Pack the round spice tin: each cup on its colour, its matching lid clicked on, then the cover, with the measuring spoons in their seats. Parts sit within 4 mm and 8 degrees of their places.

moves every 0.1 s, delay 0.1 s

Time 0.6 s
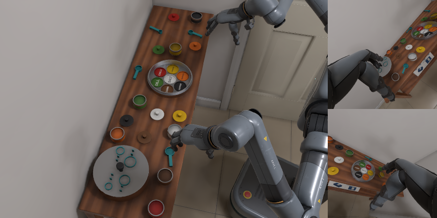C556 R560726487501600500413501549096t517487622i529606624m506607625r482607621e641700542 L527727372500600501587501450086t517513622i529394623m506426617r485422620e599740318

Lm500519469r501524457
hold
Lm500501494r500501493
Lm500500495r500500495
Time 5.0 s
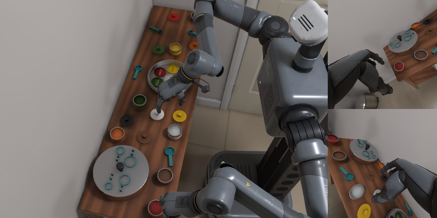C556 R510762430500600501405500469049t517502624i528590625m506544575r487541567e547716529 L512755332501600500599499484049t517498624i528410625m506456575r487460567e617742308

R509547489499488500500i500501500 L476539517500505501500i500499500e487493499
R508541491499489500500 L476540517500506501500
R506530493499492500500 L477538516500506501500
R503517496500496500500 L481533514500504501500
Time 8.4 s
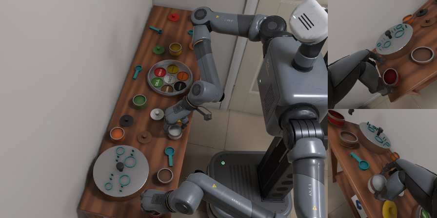C556 R516792425500600500403500475033t516512624i526579625m506544570r487541562e545736523 L496781343500600500596500473050t517499623i528409625m506456575r487460567e605740308

R500473524500509500500e506482517
R499480541500512500500m500500497r500501497
R498487550500513500500
R498492550500513500500
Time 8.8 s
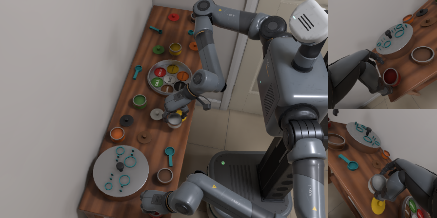C556 R515782435500600500401500488033t516512624i527579625m506544566r487541558e548730530 L496781343500600500596500473050t517499623i528409625m506456575r487460567e605740308

R498495542501511500500m500501498r500501499
R499497532501508500500e518489519
R499497526501507500500e517499516
R499496526500507500500e522534513
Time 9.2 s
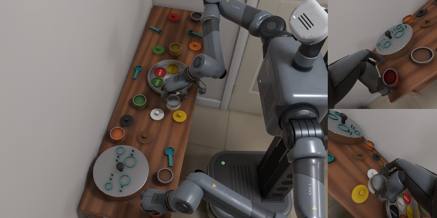C556 R515779454500600500400500504033t516512624i527579625m506545564r486542556e559726543 L496781343500600500596500473050t517499623i528409625m506456575r487460567e605740308

R499497529500507500500e528559509
R499498532501508500500e530560505
R499497532501508500500e529550500
R499496537501510500500t504517498e532544500
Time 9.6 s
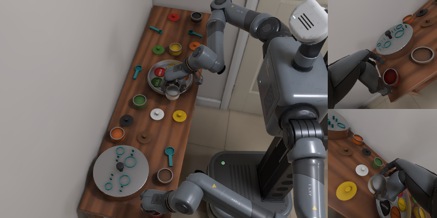C556 R514777465500600500401500515033t516512624i527579625m506545563r486543556e570745547 L496781343500600500596500473050t517499623i528409625m506456575r487460567e605740308

R498495546501513500500e535536502
R498496552501514500500e534519507
R499498551501513500500
R499504541501511500500
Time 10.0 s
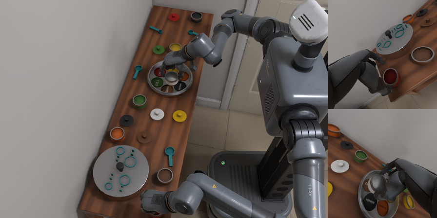C556 R513775484500600500405500532034t517512624i527580625m506545563r486543556e585759548 L496781343500600500596500473050t517499623i528409625m506456575r487460567e605740308

R499511527500508500500
R499510513500505500500
R499504504
hold
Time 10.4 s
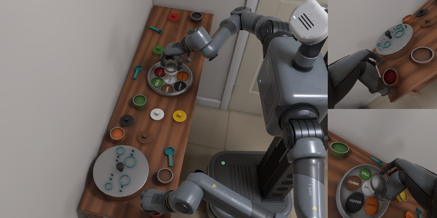C556 R513779497500600499410500543034t517512624i527580625m506545563r486543556e593758552 L496781343500600500596500473050t517499623i528409625m506456575r487460567e605740308

hold
R499504499
R499509498
R499514498
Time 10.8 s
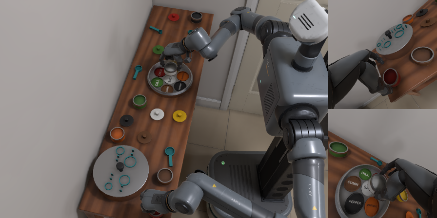C556 R513779497500600500410500544034t517512624i527580625m506545563r486543556e593759552 L496781343500600500596500473050t517499623i528409625m506456575r487460567e605740308

R499518499
R500518500
R501515500
R500512500
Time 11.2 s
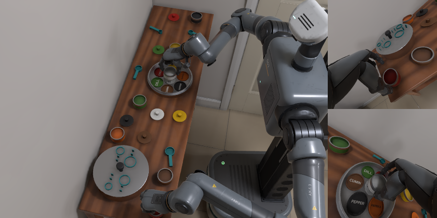C556 R512787497500600500410500544034t517512624i527580625m506545563r486543556e595760551 L496781343500600500596500473050t517499623i528409625m506456575r487460567e605740308

R500510500
hold
R500501500
hold
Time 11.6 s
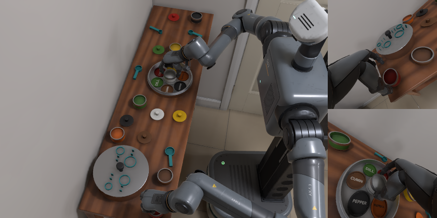C556 R512790497500600500410500544034t517512624i527580625m506545563r486543556e597761551 L496781343500600500596500473050t517499623i528409625m506456575r487460567e605740308

hold
R500500500t502512499i499487499 L499500500500508500500
R500499500501500501500t501504500i500496500 L499500500500517500500
Rt500499500i500501500 L499500501500522500500
Rt500499500i500501500 L499500501500524500500
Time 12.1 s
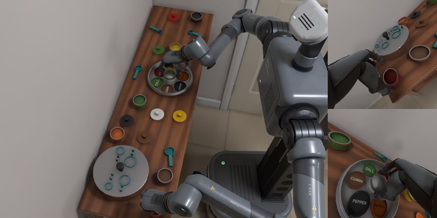C556 R512790497500600500410500544034t517512624i527580625m506545563r486543556e596761551 L496781343500600500592500461050t517499623i528409625m506456575r487460567e604740308

Rt500498500i500501500 L499500501500525500500
R500497500t500498500i500502500 L498500501500525499500
R500484503t500494500i500505500m500500502r500499502 L498500501500525499500
R500472509t500491500i501509500m500499505r500499505 L499499501500525500500
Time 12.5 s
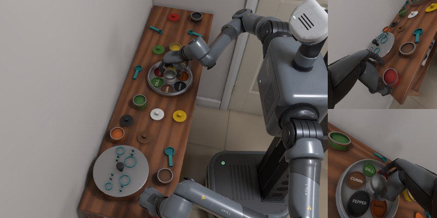C556 R512790497499600501410499544038t517510624i527582625m506545563r486543556e596761551 L496781344500600500572500431050t517499623i528409625m506456575r487460567e598741309

R502476527500501500500m500498507r500499505e514484512 L499500501501525500500
R504487545m500499507r500499506 L499500501500525500500
R505496554500501500500m500500506r500499505 L500499501500522500500
R504501556500501500500r500499504 L500499501500518499500
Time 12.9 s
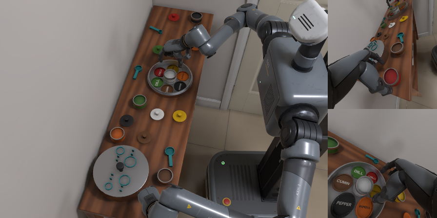C556 R513781508499600500410499544049t517501624i528591625m506543570r487541562e603755555 L495781344499600500541501409050t517499623i528409625m506456575r487460567e589744312

R504503555500502500500r500500503 L499500500500511499500
R503504555m500500501 L499501500500504500500
R504504555501501500500m500500501r500500501
R504503555501502500500e522497499
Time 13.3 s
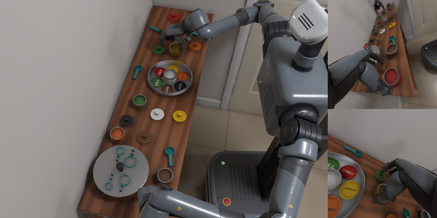C556 R514782532499600500411500546050t517501624i528591625m506544574r487540567e619753557 L495781344500600501524501403050t517499623i528409625m506456575r487460567e584745314

R504503555
R504503555
R504504555501501500500
R503504555500502500500
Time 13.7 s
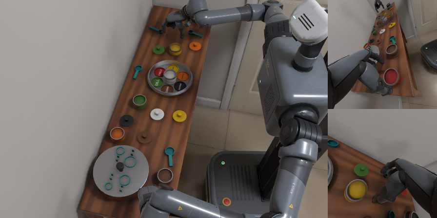C556 R516784556499600500412500548050t517501624i528591625m506544575r487540567e627753556 L495781344500600501524501403050t517499623i528409625m506456575r487460567e584745314

R503503554500502500500e502494502
R504503554
R504503555501502500500
R503503553
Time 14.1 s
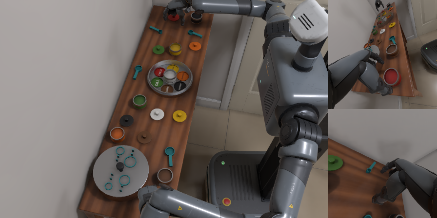C556 R517785581500600500413500549050t517501624i528591625m506544575r487540567e628751556 L495781344500600501524501403050t517499623i528409625m506456575r487460567e584745314

R503503545
R502502535
R501501519
hold
